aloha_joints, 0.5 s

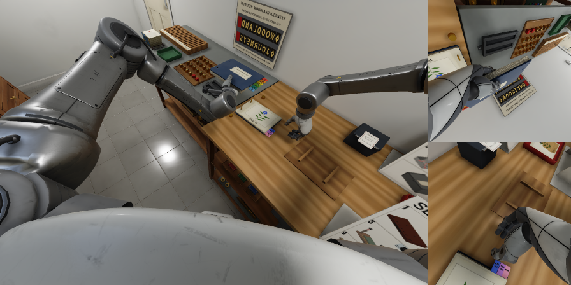R joints 90 57 -117 88 -88 57 1, 629 -295 947, 45 26 -85, -52 -70 -49, 34, tips 15 26 134, 25 76 135, 7 76 136, -11 77 131. L joints 88 32 -119 99 -8 -75 -48, 760 25 1137, 87 -14 47, -47 2 88, 30, tips 26 -86 118, 33 -127 126, 6 -135 133, -21 -128 127. Torso joints 828. Base. Head 9 57. Camera 127 11 1512, 53 9 -84, 16 -99 0
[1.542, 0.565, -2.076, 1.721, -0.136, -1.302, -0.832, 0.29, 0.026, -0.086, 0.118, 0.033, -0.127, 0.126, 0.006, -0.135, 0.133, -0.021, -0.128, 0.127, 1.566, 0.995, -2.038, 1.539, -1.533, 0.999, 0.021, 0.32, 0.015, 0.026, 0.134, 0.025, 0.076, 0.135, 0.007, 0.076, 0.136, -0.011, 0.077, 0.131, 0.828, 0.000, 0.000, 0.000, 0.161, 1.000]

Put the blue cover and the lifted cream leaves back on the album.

[1.500, 0.411, -2.034, 1.676, -0.071, -1.379, -0.804, 0.14, 0.031, -0.107, 0.096, 0.030, -0.098, 0.134, 0.006, -0.136, 0.134, -0.021, -0.124, 0.129, 1.570, 0.998, -2.038, 1.543, -1.533, 1.002, 0.022, 0.32, 0.014, 0.025, 0.135, 0.025, 0.076, 0.135, 0.007, 0.076, 0.136, -0.011, 0.077, 0.131, 0.826, 0.000, 0.000, 0.000, 0.160, 1.000]
